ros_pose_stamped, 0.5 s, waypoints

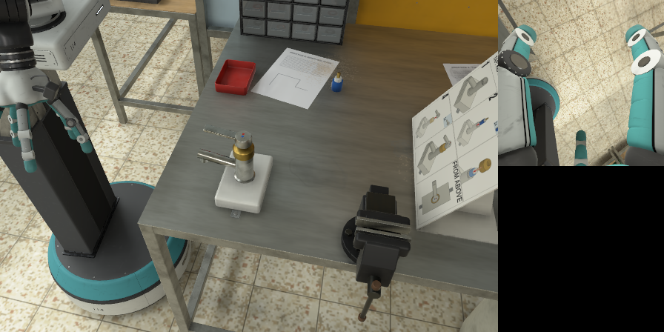R 265 -428 327, 9 -42 -90, -99 -12 -4, 158, tips 0 -90 147, 85 -28 147, 53 73 147, -53 73 147, -85 -28 147. Base. Camera 741 -921 878, -10 66 -74, 99 13 -2
pose: {position: {x: 0.2654, y: -0.4281, z: 0.3273}, orientation: {x: 0.728, y: -0.649, z: 0.178, w: 0.130}}
gripper: {position: 0.1581}
thumb: {thumb_x: 0.0000, thumb_y: -0.0898, thumb_z: 0.1467}
index: {index_x: 0.0855, index_y: -0.0279, index_z: 0.1467}
middle: {middle_x: 0.0528, middle_y: 0.0728, middle_z: 0.1467}
ring: {ring_x: -0.0528, ring_y: 0.0727, ring_z: 0.1467}
little: {little_x: -0.0855, little_y: -0.0279, little_z: 0.1467}
base: {forward: 0.0000, left: 0.0000, turn_left: 0.000}

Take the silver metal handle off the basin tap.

pose: {position: {x: 0.2671, y: -0.4241, z: 0.3284}, orientation: {x: 0.728, y: -0.649, z: 0.179, w: 0.132}}
base: {forward: 0.0082, left: 0.0423, turn_left: -0.035}
